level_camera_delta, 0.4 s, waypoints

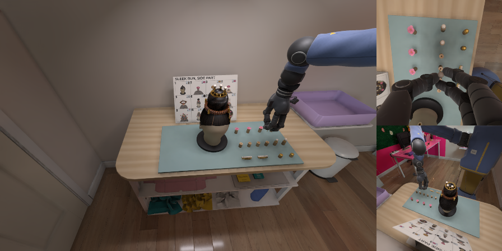R 403 500 564, 0 100 1, 7 1 -100, 0, tips 0 -11 175, 15 16 178, -15 2 175. Base. Camera 658, 0 66 75, 100 1 0

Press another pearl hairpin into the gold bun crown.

R408376509499500500500t500511495i500485494m500497498 B500500500
